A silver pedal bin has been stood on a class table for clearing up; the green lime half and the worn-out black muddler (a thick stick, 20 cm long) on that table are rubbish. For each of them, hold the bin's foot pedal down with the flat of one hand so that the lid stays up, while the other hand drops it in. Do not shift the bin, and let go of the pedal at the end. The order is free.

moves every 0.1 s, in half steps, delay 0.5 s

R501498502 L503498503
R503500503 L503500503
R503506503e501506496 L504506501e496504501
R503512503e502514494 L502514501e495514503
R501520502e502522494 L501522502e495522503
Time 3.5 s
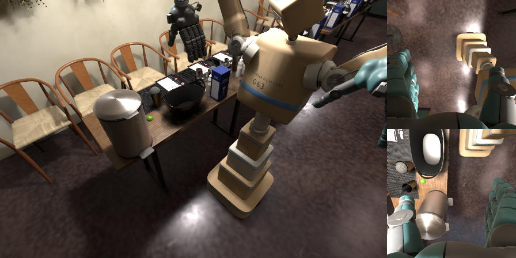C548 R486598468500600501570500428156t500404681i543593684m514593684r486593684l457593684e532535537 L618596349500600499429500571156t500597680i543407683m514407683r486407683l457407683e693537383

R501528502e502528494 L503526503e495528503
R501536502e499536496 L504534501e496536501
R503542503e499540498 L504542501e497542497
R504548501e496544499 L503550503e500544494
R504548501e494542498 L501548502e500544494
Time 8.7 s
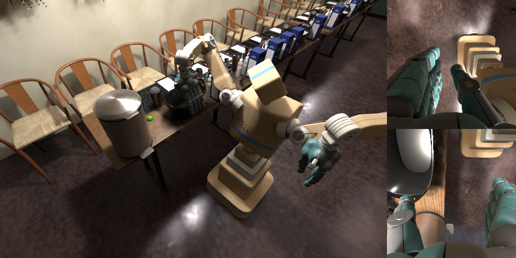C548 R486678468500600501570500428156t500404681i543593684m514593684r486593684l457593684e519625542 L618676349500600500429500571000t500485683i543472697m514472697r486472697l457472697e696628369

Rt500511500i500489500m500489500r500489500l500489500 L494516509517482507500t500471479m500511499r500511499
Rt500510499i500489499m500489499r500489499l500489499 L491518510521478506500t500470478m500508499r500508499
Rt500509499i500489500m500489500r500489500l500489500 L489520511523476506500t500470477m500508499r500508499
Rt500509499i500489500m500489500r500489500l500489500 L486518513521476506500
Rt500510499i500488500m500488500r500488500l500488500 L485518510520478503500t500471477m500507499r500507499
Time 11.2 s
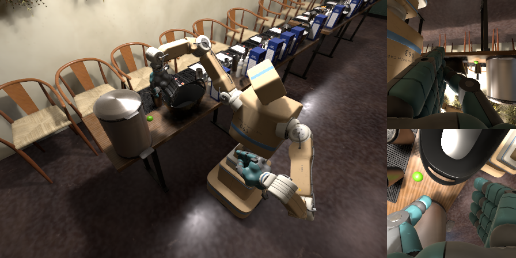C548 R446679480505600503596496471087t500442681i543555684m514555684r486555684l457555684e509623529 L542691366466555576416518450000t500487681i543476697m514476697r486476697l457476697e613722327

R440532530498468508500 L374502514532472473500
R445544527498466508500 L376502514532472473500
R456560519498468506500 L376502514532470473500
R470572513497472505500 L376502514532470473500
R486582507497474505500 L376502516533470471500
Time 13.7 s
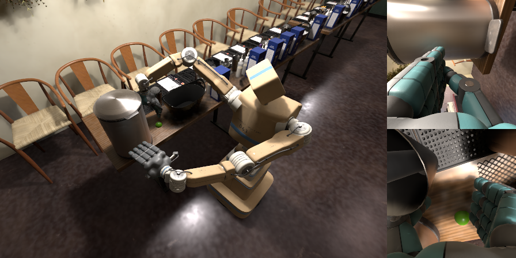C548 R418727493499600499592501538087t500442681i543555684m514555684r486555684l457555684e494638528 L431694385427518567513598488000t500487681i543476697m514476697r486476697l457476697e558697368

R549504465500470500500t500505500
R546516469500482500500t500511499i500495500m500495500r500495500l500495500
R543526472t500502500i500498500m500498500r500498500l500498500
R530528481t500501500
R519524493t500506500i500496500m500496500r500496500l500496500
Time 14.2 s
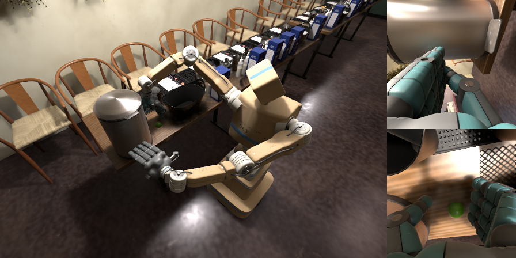C548 R427727484499600500583501556079t500446680i543551684m514551684r486551684l457551684e496637530 L431694384427518566513598488000t500487681i543476697m514476697r486476697l457476697e558697368

R510518501t500501500i500499500m500499500r500499500l500499500
R508516502t500505500i500498500m500498500r500498500l500498500
Rt500498500
R505512503
Rt500497500
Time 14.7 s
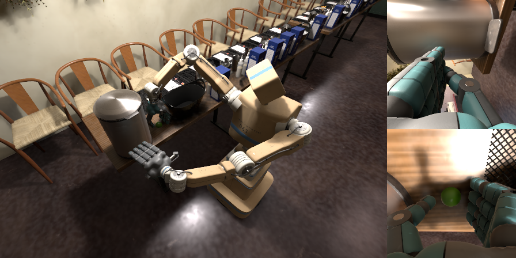C548 R435733476499600500576501565071t500451680i543548684m514548684r486548684l457548684e496635526 L431694384427518566513598488000t500487681i543476697m514476697r486476697l457476697e558697368

L507496504
Rt500501500i500498500m500498500r500498500l500498500
R506508502t500508500i500492500m500492500r500492500l500492500
R506504502t500512500i500488500m500488500r500488500l500488500
R506502502i500488500m500488500r500488500l500488500
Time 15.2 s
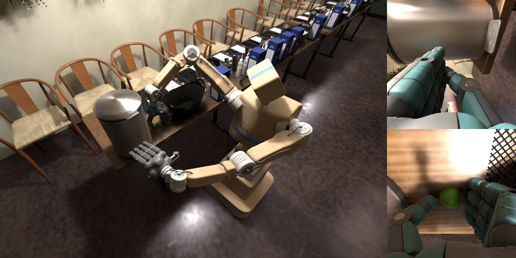C548 R436735476500600500576500565066t500453680i543545683m514545683r486545683l457545683e496634524 L432694385427518566513598488000t500487681i543476697m514476697r486476697l457476697e558696368

Rt500512500i500488500m500488500r500488500l500488500
Rt500512500i500488500m500488500r500488500l500488500
Rt500504500i500498500m500498500r500498500l500498500
Rt500508498i500497499m500497499r500497499l500497499
Rt500504499i500500499m500500499r500500499l500500499
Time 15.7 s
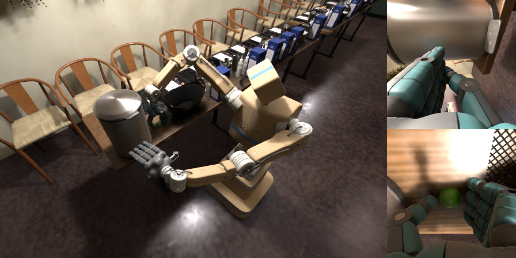C548 R436735476500600500576500565054t500458680i543538684m514538684r486538684l457538684e496634525 L431694385427518566513598488000t500487681i543476697m514476697r486476697l457476697e558696368

Rt500504499i500497499m500497499r500497499l500497499
R505502503i500497500m500497500r500497500l500497500
R505494503
R505482503
R505464503i500498500r500498500l500498500
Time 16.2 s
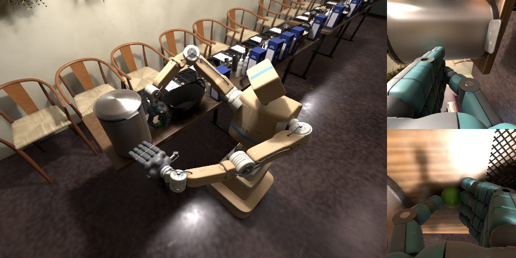C548 R436735476500600500576500565037t500467680i543530683m514530683r486530683l457530683e496634525 L431694385427518566513598488000t500487681i543476697m514476697r486476697l457476697e558696368

R507450504
R509450505
R509460505
R507476504
hold
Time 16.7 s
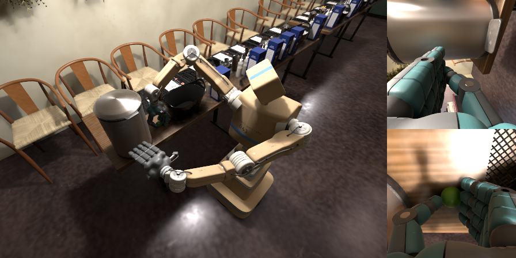C548 R435732476499600500576501565036t500467680i543529684m514529684r486529684l457529684e496635527 L431694385427518566513598488000t500487681i543476697m514476697r486476697l457476697e558696368

hold
hold
R499476502496502501500
R489452501491506502500
R481426501485510500500
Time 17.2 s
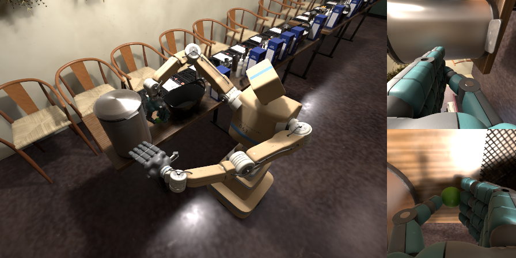C548 R435724476499600499576501565036t500467680i543529684m514529684r486529684l457529684e498634529 L431694385427518566513598488000t500487681i543476697m514475697r486476697l457476697e558696368

R481408503481512501500
R484398506479514501500
R489394510477514502500
R495392509475514502500
R502392509475516502500
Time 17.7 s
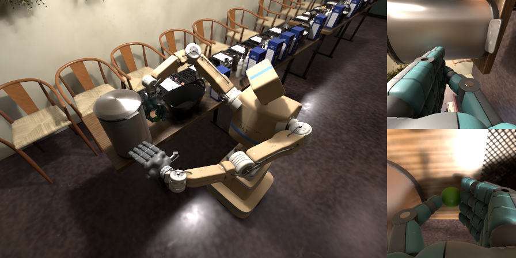C548 R431713475498600492580506560036t500467680i543529684m514529684r486529684l457529684e499635531 L431694385427518567513598488000t500487681i543476697m514475697r486475697l457476697e558696368

R505392505475518502500
R507394504474516503500
R510394503474516505500
R510394503472518505500
R510396501471518507500
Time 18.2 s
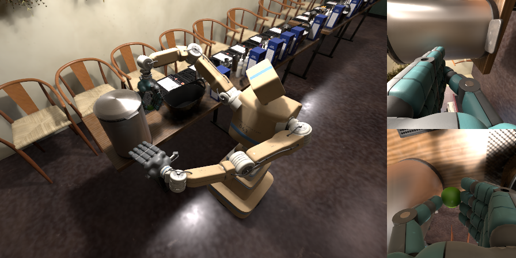C548 R427685476494595470587520545036t500467680i543529684m514529684r486529684l457529684e500639539 L431694385427518567513598488000t500487681i543476697m514476697r486476697l457476697e558696368

R509402498471516507500
R509422496476512506500
R509444498482510504500 L512496503
R508470500491506504500
hold
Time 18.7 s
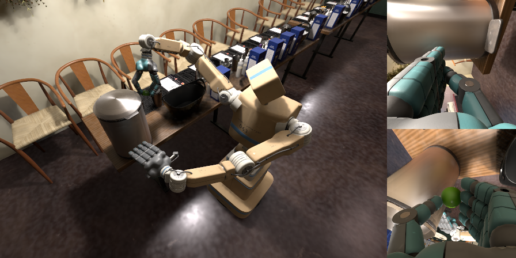C548 R427657475483584449591533525036t500467680i543529684m514529684r486529684l457529684e503640543 L431694385427518567513598488000t500487681i543476697m514476697r486476697l457476697e558696368

R506500500
hold
hold
R510498503498500499500
L510500503
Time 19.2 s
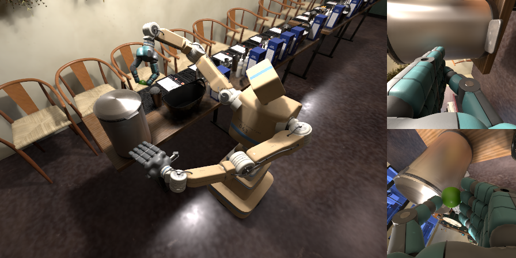C548 R427646474477578442591538515036t500467680i543529684m514529684r486529684l457529684e504640545 L431694385427518566513598488000t500487681i543476697m514475697r486476697l457476697e558697368

R508498502e507490488 L509506505e495496503
Re513484481 L509514505e495510503
Re513488475 L512522503e494522500
Re512492472 L510522501e494526498
R508496502e509496465 L510528503e494534498
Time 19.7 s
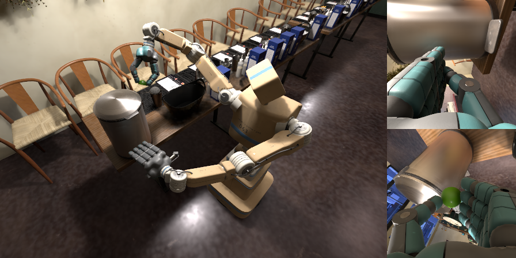C548 R427646474478578441592537515036t500467680i543529684m514529684r486529684l457529684e504641545 L431694385427518566513598488000t500487681i543476697m514476697r486476697l457476697e558697368

R508496502e508498461 L508532502e492540498
Re505504458 L507536504e492544498
Re502508455 L508538502e492546498
Re498510452 L508536502e492546498
Re493514448 L508536502e493546496
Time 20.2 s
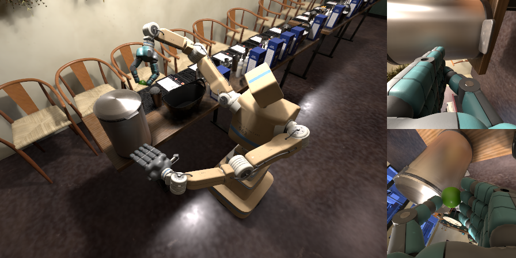C548 R427646474478578441592537515036t500467680i543529684m514529684r486529684l457529684e507639540 L431702385427518566513598488000t500487681i543476697m514475697r486475697l457476697e558707367

Re489518447 L508534502e493546496
Re487520447 L508534502e493544496
R506498500e485520448 L505528503e492536498
Re482520452 L505524503e492530498
R506500500e480520457 L507518504e492524498
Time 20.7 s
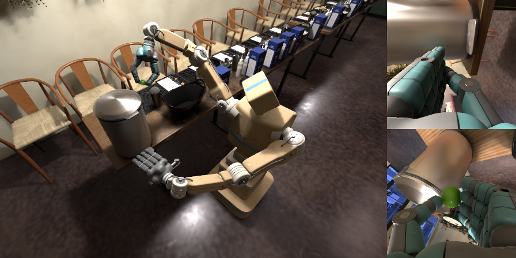C548 R427646474478578441592537515036t500467680i543529684m514529684r486529684l457529684e509641530 L431714385427518566513598488000t500487681i543476697m514475697r486476697l457476697e557723366

Re481516464 L508514502e494516498
R506502500e483514473 L506506502e494506498
L506500502
R506500500
hold
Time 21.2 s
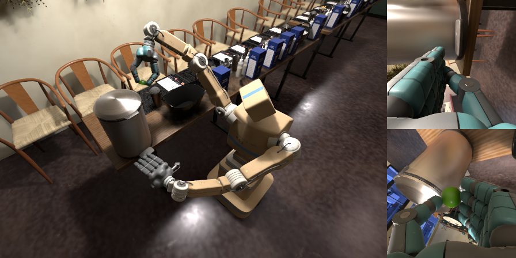C548 R427646474478578441592537515036t500467680i543529684m514529684r486529684l457529684e507646519 L432722385427518566513598488000t500487681i543476697m514476697r486476697l457476697e556736365

hold
hold
L493500517
L483504533
L478512544
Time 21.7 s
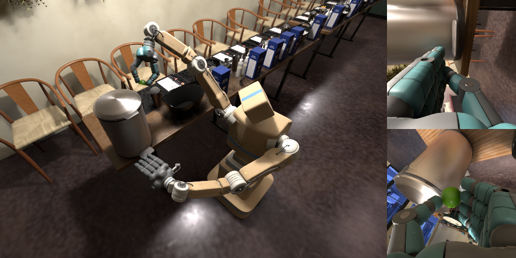C548 R427646475478578441592537515036t500467680i543529684m514529684r486529684l457529684e506647517 L432722385427518566513598488000t500487681i543476697m514475697r486475697l457476697e556738364

L479522540
L488530530501500502500
L496532514
L503530505
L505530505
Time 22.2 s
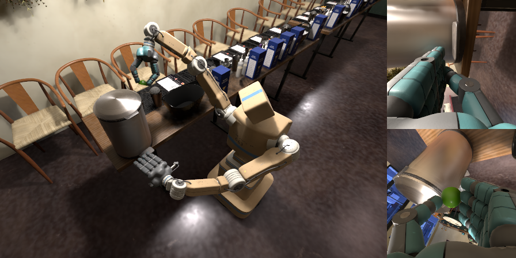C548 R427647475478578441592537515036t500467680i543529684m514529684r486529684l457529684e506647517 L428724390428518567513598488000t500487681i543476697m514475697r486475697l457476697e554736368

L504536507
L506530508i500508499m500509499r500509499
L506538508i500510499
L506540510t500473478i500513498m500510499r500510499l500512498
L504542509i500516498m500514498l500515498
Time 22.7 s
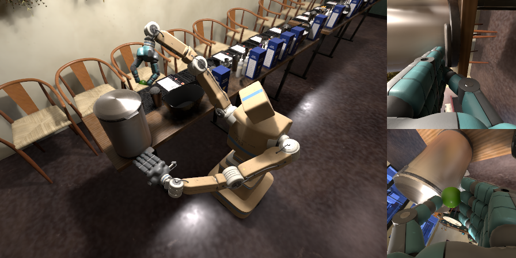C548 R427646474478578441592537515036t500467680i543529684m514529684r486529684l457529684e506647516 L425731393427515567511599490000t500486680i543474697m514474697r486474697l457474697e553737371

L504542509i500519497m500517498r500511499l500515498
L504534507493500496500i500520497m500514498r500511499
Li500523496m500518498
Li500525496m500522497r500510499
Li500526495m500522496r500510499
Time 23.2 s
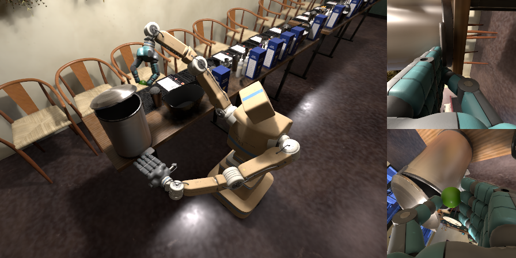C548 R427647474478578441592537515036t500467680i543529684m514529684r486529684l457529684e506648516 L425736393427513567511599492000t500483678i543470698m514470698r486470698l457470698e553739371

Li500528494m500515498r500510499
Lt500474478i500530493m500511499
R509496496498500501500 Li500531493m500509499r500508499l500512498
R515492492492502500500 Li500532492m500508499
R523482477484508498500 Li500534491
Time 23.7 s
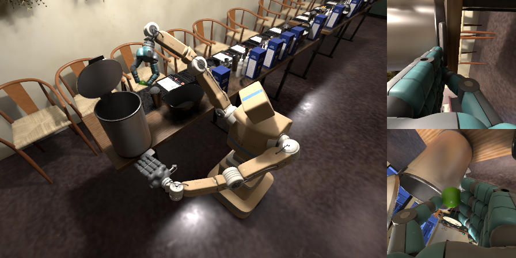C548 R427647475478578441592537515036t500467680i543529684m514529684r486529684l457529684e506648516 L425739394427515567511599491000t500484679i543472697m514472697r486472697l457472697e553740372

R530470456478514496500 Li500536490m500507499r500507499
R531462438474518497500 Li500537490m500506499r500506499l500513498
R522460427469520498500
R508462425469520498500 Li500538489m500507499r500507499
R494464428469520500500 Li500544486m500515498r500515498
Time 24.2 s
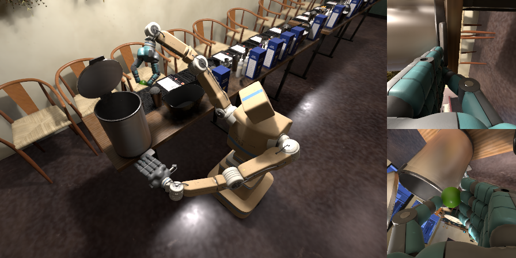C548 R429645472477574437592537510036t500467680i543529684m514529684r486529684l457529684e509648522 L425738394427515567512599491000t500484679i543473697m514472697r486473697l457473697e553740372

R481470433470522502500 Li500545485m500516498
R469476438470522502500 Li500547485m500515498r500515498
R456488441472524503500 Li500547484m500514498r500514498
R441500443473524501500 Li500544486m500508499r500508499
R439510450477522502500 Li500545485r500511498
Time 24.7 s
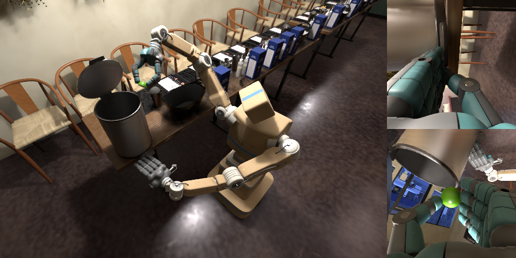C548 R432635453465557426592535484036t500467680i543529684m514529684r486529684l457529684e514649529 L425738394427515567512599491000t500484678i543473697m514473697r486473697l457473697e553740372

R447514467483516502500
R467510483491510502500 Li500546485r500508499
R486504496 Li500547484
R500498500498502501500 Li500548484
L507512506i500549483m500507499r500507499
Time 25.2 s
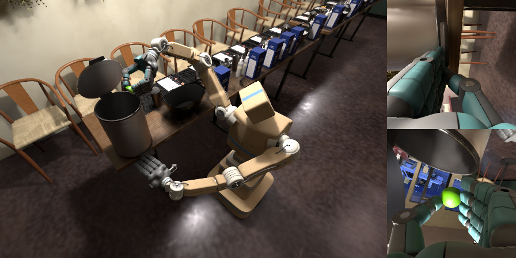C548 R417634436447538424585529455036t500467680i543529684m514529684r486529684l457529684e513648528 L425738394427515567511599491000t500485679i543474697m514474697r486474697l457474697e553740372

Li500550483
R504502501t500502500i500499500m500499500r500499500l500499500
R504504501t500499500i500499500m500499500r500499500l500499500 Li500551482
Ri500501500m500501500r500501500l500501500 Li500552482
R503500503t500498500i500502500m500502500r500502500l500502500 Li500553481
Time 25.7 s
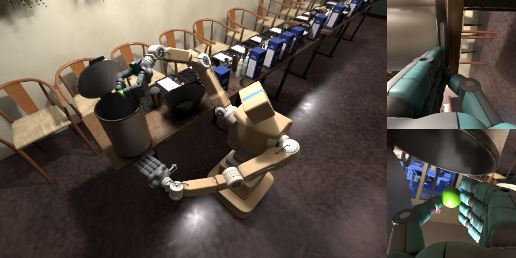C548 R413635434445535424583527452036t500467680i543529684m514529684r486529684l457529684e512649527 L425738394427515567511599491000t500485679i543474697m514474697r486474697l457474697e553740372

R507496506501502498500t500498500i500503500m500503500r500503500l500503500 Li500554481
R511492513500506494500t500497500i500503500m500503500r500503500l500503500 Li500554480
R519490524499512489500t500491500i500509500m500509500r500509500l500509500 Lt500472479i500555480
R522494533500520485500t500486500i500513500m500514500r500513500l500513500 Li500556479r500507499
R526498542499524481500t500489501m500511500 Li500557479
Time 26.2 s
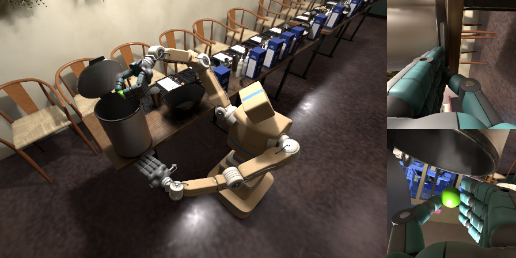C548 R413636435445535425583527452039t500465680i543531684m514531684r486531684l457531684e512649528 L425738394427515567511599491000t500485679i543474697m514474697r486474697l457474697e553740372

R529500547497528479500t500492500 Lm500507499
R526502550497530479500t500496500
R525506552499530479500
R523510554499530479500 Lr500507499
R520514555499532479500
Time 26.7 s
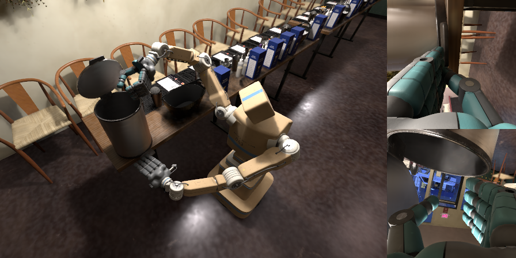C548 R417635442439541432578518440061t500455680i543543684m514543684r486543684l457543684e515650531 L425738394427515567511599491000t500485679i543474697m514474697r486474697l457475697e553740372

R516516556499532481500 Li500557478m500508499
R512518555499532481500
R508522554499532481500 Lr500508499
R505524551501532482500
R502528548501534482500
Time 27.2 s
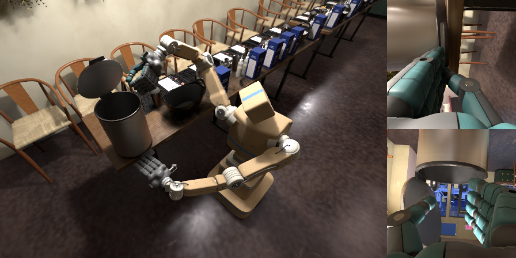C548 R422638458430552451558502419067t500452680i543545684m514545684r486545684l457545684e518651536 L425738394427515567511599491000t500485679i543475697m514475697r486475697l457475697e553740372

R498528547501534482500
R496530545502534484500
R494532544502534484500
R493534542500534484500
R489536541500534485500
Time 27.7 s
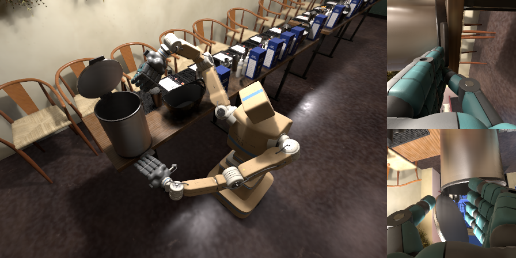C548 R423644471428562470533493406067t500452680i543545684m514545684r486545684l457545684e519652537 L425738394427515567511599491000t500485679i543475697m514475697r486475697l457475697e553740372

R487536540502534486500
R486536538502534486500
R484538535500534485500
R480542536499534487500
R478542536501534488500
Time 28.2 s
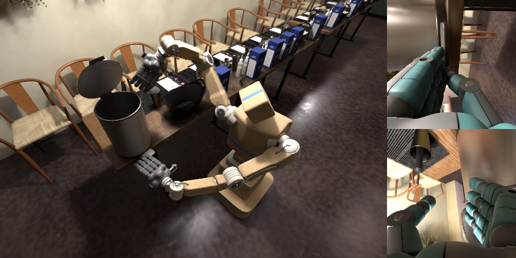C548 R420653483432573492501490400067t500452680i543545684m514545684r486545684l457545684e517651535 L425738394427515567511599491000t500485679i543475697m514475697r486475697l457475697e553740372

R477544533503534488500
R473548530503534488500
R467558530503534488500
R468558527505528491500
R474550520504520493500
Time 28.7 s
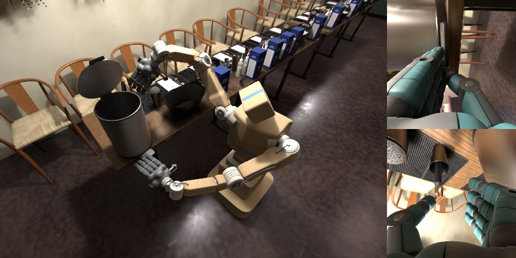C548 R414665493443581512469492405067t500452680i543545684m514545684r486545684l457545684e513650529 L425738394427515567511599491000t500485679i543475697m514475697r486475697l457475697e553740372

R484530512501510496500
R497510505500504500500
R503498503
hold
hold
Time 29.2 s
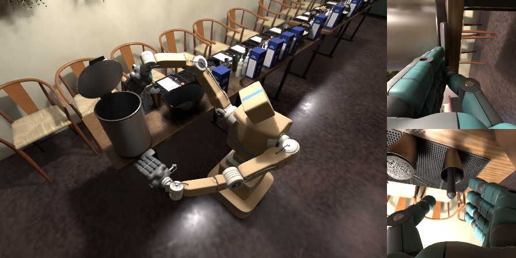C548 R405681501458586530443500418067t500452680i543545684m514545684r486545684l457545684e505649519 L425738394427515567511599491000t500485679i543475697m514475697r486475697l457475697e553740372

hold
hold
R506496500
R508496500
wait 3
R493510504t500505500i500495500m500495500r500495500l500495500
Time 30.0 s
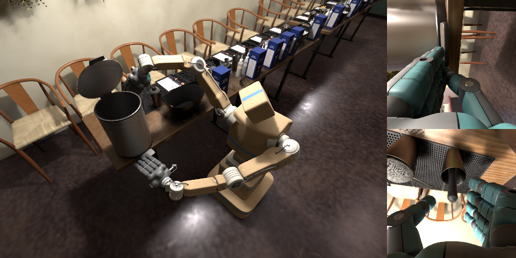C548 R405682501458585530442500418067t500452680i543545684m514545684r486545684l457545684e504650519 L425738394427515567511599491000t500485679i543475697m514475697r486475697l457475697e553740372

R483524510
R476538514t500505500i500495500m500495500r500495500l500495500
R475542516t500507500i500493500m500493500r500493500l500493500
R479536515t500511500i500488500m500488500r500488500l500488500
R489526511t500512500i500487500m500487500r500487500l500487500
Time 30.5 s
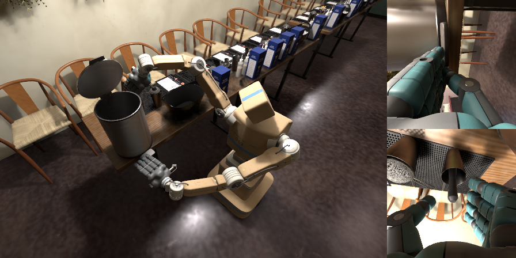C548 R404683502457585530442500418064t500453680i543543684m514543684r486543684l457543684e504650519 L425738394427515567511599491000t500485679i543475697m514475697r486475697l457475697e553740372

R498510506t500512500i500487500m500487500r500487500l500487500
R503502503t500513500i500487500m500487500r500487500l500487500
Rt500513500i500494500m500494500r500494500l500494500
Rt500507500
Rt500504498i500497499m500497499r500497499l500497499
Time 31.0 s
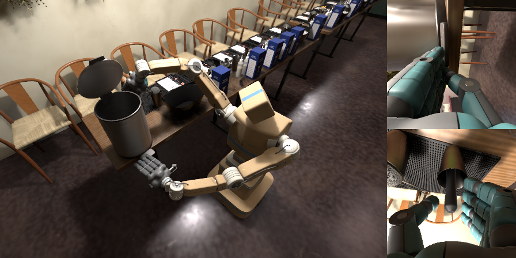C548 R397693505458586530442500418038t500464681i543528684m514528684r486528684l457528684e500654521 L425738394427515567511599491000t500485679i543475697m514475697r486475697l457475697e553740372

R506494502500498500500t500509496i500494498m500493498r500494498l500494498
R506480502502494501500t500516493i500491497m500490496r500491497l500491497
R508460502501488502500
R511436499503480505500t500516494i500491497m500491497r500491497l500491497
R513420499505474505500
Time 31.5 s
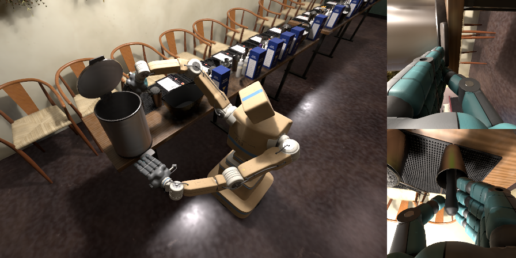C548 R397693505457585530442500418021t500474681i543521684m514521684r486521684l457521684e499655521 L425738394427515567511599491000t500485679i543475697m514475697r486475697l457475697e553740372

R516412496506470508500m500490497
R518412494508470508500
R520416493511472511500
R520422493511474511500
R519438493510478509500
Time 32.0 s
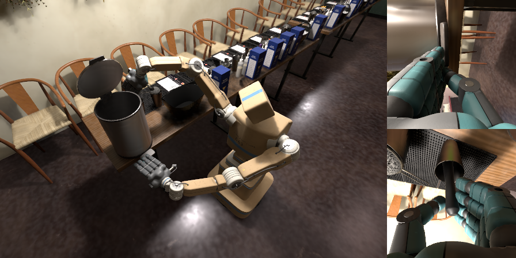C548 R398679505450583524457501410018t500476679i543519684m514519684r486519684l457519684e502652522 L425738394427515567511599491000t500485679i543475697m514475697r486475697l457475697e553740372

R514456495507484506500
R509476496505492503500
hold
R504498501
hold
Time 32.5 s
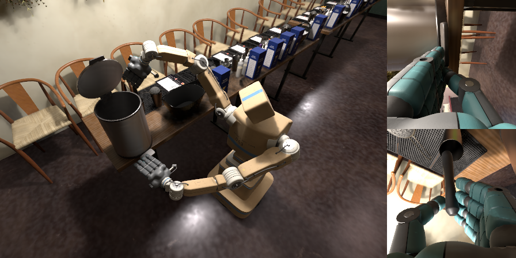C548 R402660503439577518478506403018t500475679i543519684m514519684r486519684l457519684e509648522 L425738394427515567511599491000t500485679i543475697m514475697r486475697l457475697e553740372

hold
hold
R510484501495494503500
R516470500490488506500
R527450501485482508500
R533438499482478512500
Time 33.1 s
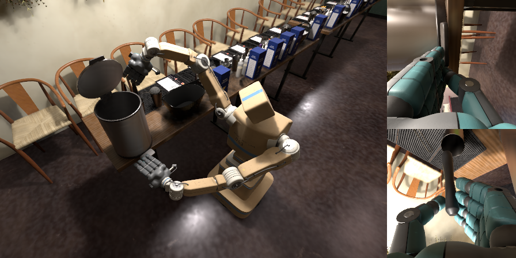C548 R402658502437576518482508402018t500475679i543519684m514519684r486519684l457519684e510647522 L425738394427515567511599491000t500485679i543475697m514475697r486475697l457475697e553740372

R540428496482474514500
R541426494482474514500
R542428491482474514500
R544430489482474514500
R545434487480474513500
